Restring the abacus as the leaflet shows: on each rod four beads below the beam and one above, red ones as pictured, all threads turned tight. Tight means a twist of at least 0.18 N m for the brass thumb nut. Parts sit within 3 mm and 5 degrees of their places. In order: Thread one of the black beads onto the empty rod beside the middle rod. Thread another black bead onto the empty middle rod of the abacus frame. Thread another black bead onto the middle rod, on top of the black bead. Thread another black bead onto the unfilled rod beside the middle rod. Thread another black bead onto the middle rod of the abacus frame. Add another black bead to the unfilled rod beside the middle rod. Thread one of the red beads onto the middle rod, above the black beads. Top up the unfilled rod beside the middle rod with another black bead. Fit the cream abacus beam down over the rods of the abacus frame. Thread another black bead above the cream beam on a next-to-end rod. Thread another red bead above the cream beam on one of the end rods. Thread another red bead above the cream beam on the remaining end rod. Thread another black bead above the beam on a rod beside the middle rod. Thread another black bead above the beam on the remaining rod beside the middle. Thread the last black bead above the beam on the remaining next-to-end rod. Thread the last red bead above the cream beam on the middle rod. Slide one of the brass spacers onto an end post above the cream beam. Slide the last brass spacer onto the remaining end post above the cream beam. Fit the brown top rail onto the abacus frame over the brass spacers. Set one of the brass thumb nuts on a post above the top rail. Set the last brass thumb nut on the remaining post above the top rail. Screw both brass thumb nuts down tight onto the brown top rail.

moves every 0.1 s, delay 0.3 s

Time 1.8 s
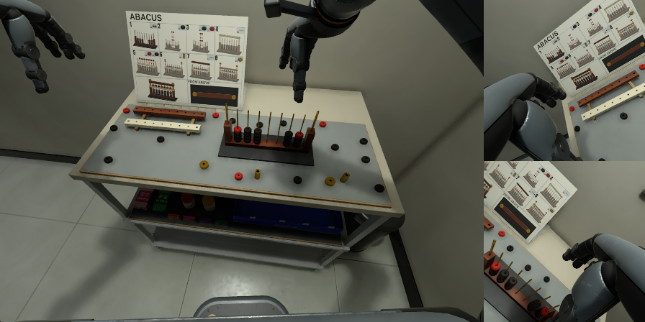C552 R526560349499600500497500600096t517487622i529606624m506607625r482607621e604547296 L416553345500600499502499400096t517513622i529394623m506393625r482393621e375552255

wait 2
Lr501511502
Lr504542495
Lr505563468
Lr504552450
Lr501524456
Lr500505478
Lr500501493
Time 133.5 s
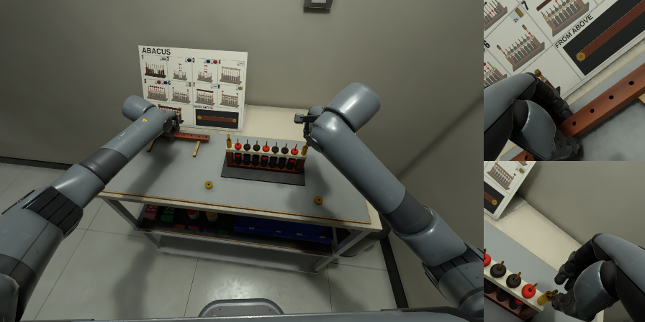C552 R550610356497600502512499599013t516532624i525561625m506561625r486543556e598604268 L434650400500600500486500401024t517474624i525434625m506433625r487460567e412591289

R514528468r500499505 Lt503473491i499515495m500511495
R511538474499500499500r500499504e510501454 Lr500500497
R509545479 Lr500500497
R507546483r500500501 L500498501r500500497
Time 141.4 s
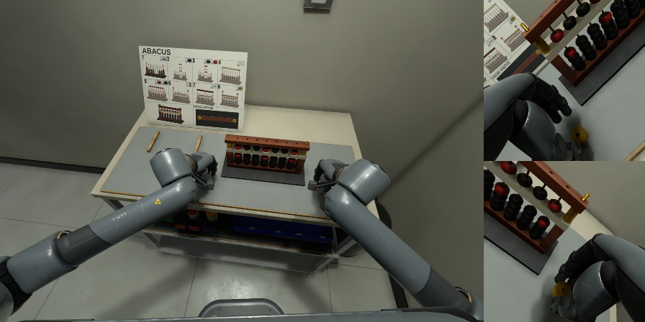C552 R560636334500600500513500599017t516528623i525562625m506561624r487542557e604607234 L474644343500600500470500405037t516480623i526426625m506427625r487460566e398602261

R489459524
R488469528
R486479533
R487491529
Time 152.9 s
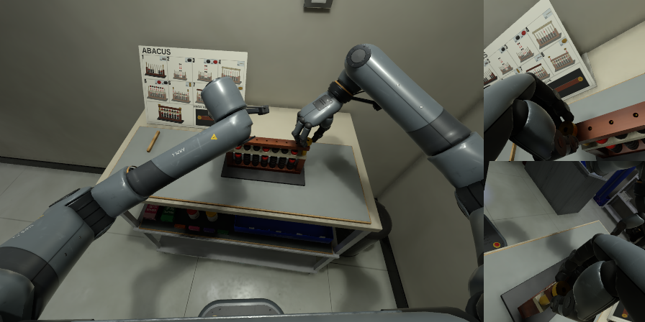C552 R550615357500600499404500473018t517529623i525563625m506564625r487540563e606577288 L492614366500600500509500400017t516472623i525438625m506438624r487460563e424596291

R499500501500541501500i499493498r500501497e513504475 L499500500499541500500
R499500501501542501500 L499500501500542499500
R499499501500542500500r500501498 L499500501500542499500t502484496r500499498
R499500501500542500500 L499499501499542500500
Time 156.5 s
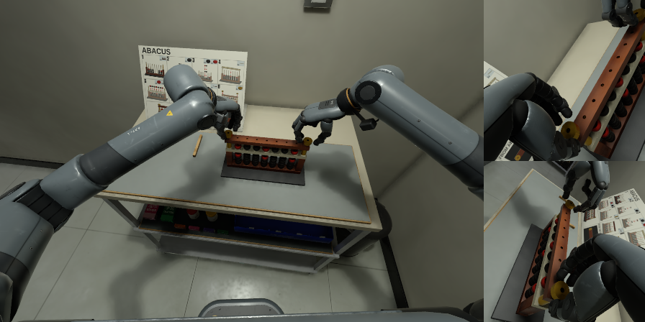C552 R549614358501600500405501530029t517524624i526569624m506569625r487540566e616575274 L491613366501600500447500416029t517476624i526430625m506431625r487460566e410587290

R500501500499452500500 L500501501500454501500e536504512
R500500500499454500500e471488532 L500501500500456501500
R500501500499464499500e479484524 L500502499500466501500
R500502500500476499500e488484516 L500503499499477502500
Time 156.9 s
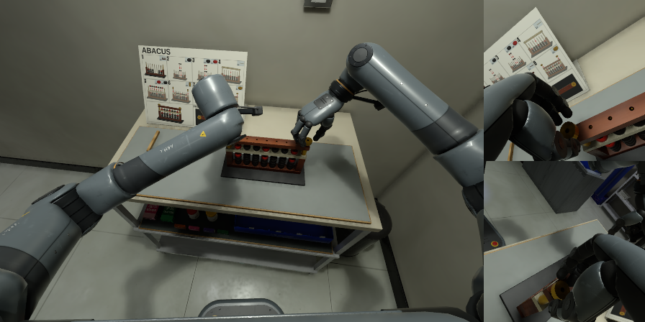C552 R550614358500600501409500459029t517524624i526569624m506569625r487540567e606575289 L492613366501600500512500401029t517476624i526430625m506431625r487460566e420593292

R500501499500488499500 L500502499499489502500
L501501499500497501500
hold
hold
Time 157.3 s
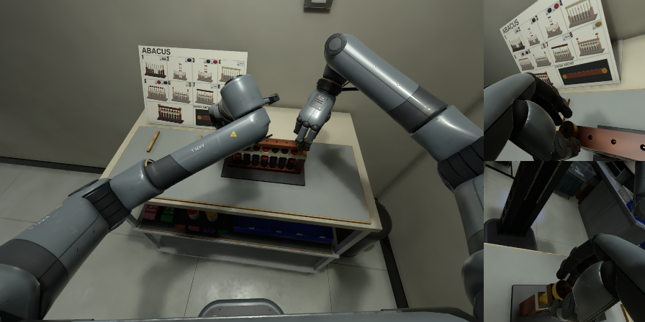C552 R550615358500600500437500423029t517524624i526569624m506569625r487540567e597569299 L492614366500600500554500416029t517476624i526430625m506431625r487460566e433594295

Rt500503500i500498500m500497500 Lt500497500i500503500m500503500
R500500500500501500500t500506500i500496500m500494500e502495500 L500500500500501500500t500494500i499505500m500505500
Ri500496500e503493500 L500500500500502500500i499505500m500505500
R500500499500502500500t500505500i500496500m500494500 L500500500500502500500t500495500i499506500m500505500
R500500499500504500500t500502500i500496500m500500499 L500500500500503500500t499500500i499506500m500501500
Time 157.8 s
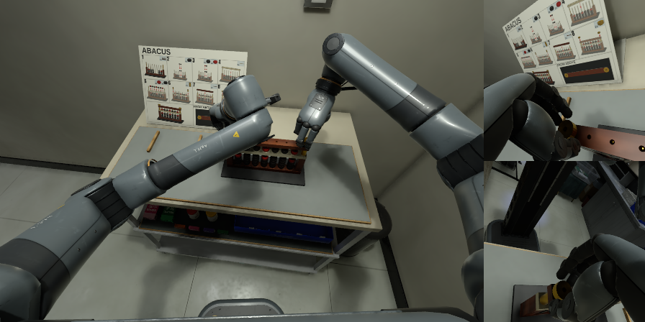C552 R550615358500600500438500422029t517524624i526569624m506569625r487540567e597569299 L492614366500600500554500416029t517476624i526430625m506431625r487460566e434594296

R500500500500507501500t500500499i500496500e506496497 L500500500500506500500t500499500i500501500
R500500500500512501500i500495500 L500500499500512500500t500492498i500502499m500503499
R500500500500517500500t500505499i500499500m500496499 L500500499500518500500t501486496i500504498m500506498r500500497
R500500500500528500500t501512497i500496498m500493498r500500498 L499500500500528500500i500505498
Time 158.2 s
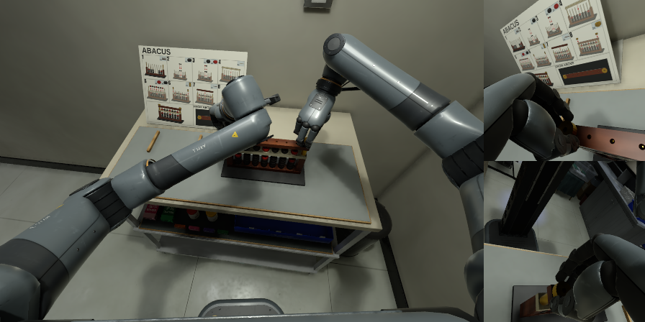C552 R550615358500600500435500424019t517528624i525564625m506565625r487540567e598567299 L492614366500600500551500414020t517472624i525437625m506435625r487460566e433594296

R499500500500537501500t502517496i500494497m500490497r500500497e524507475 L499500500499537500500i500506498m500507497r500500497
R499500500500541501500i499493498 L499499500499541500500t500488497r500500497
R499500500500542501500r500500497 L499499500500542500500t500486496i499506498m500508497r500500497e468489492
R499500500501542501500t501515496r500500497 L499499500500542499500t500485495i499507498r500500497
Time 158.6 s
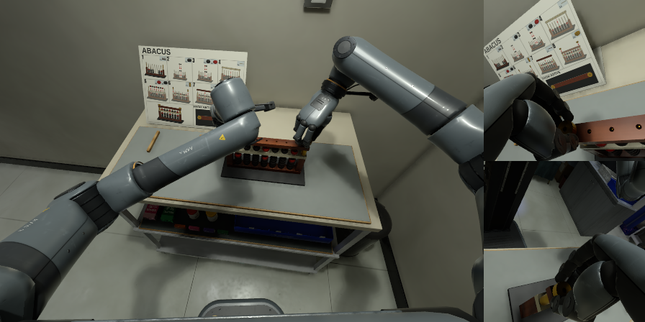C552 R550615358500600500420500439018t517529623i525563625m506565625r487540567e604566294 L492615366500600500532500405017t517470624i525437625m506435625r487460565e426594294

R499500501501542500500i499493498r500500497 L499499501500542499500t501484495m500508497r500500497
R499500501500541501500r500500497 L499499501500542500500
R500500501500541501500 L499499502500542500500m500509497r500499498
R500500502500542501500r500501497 L499499502499542499500
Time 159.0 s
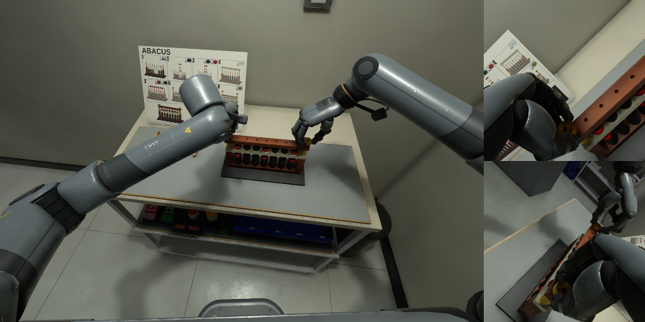C552 R550615357500600500400500504016t517531623i525563625m506565625r487540562e615567282 L492615365499600500465500406017t517470623i525438624m506436625r487460561e413590290

R499500502500542501500 L499499502499542499500
R499500502501542501500 L500499502500542500500t500484496r500499499
R500500502501542500500t500515495r500501499 L500499502500543500500
R500500502500542500500 L500499502499542500500
